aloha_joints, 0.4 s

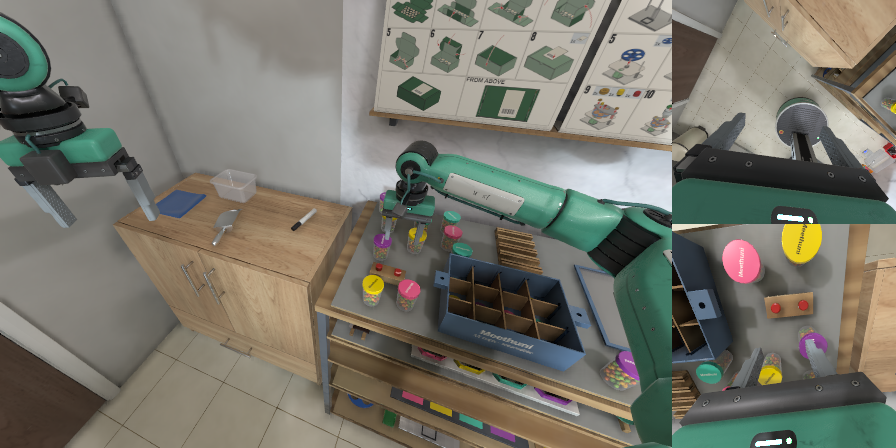R joints 80 45 -78 97 -97 97 75, 616 -248 118, 0 -1 -100, 41 91 -1, 62. L joints 129 55 -106 110 116 -98 53, 501 284 333, 0 0 -100, 0 -100 0, 110. Torso joints 626. Base. Camera 140 -12 577, 76 -10 -64, -14 -99 0
[2.247, 0.962, -1.854, 1.919, 2.019, -1.707, 0.933, 1.00, 1.404, 0.783, -1.355, 1.689, -1.685, 1.688, 1.314, 0.56, 0.626, 0.000, 0.000, 0.000]

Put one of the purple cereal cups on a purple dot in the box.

[2.248, 0.963, -1.853, 1.921, 2.020, -1.707, 0.934, 1.00, 1.408, 0.645, -1.371, 1.531, -1.722, 1.669, 1.274, 0.56, 0.626, 0.000, 0.000, 0.000]
